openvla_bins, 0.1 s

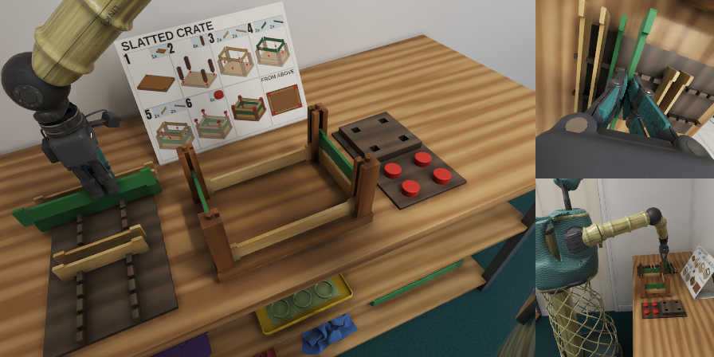R -329 14 677, 9 69 72, 38 64 -67, 6. Base. Camera 1361, -9 -70 -71

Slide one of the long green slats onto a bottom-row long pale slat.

127 115 115 128 128 128 1 128 128 128
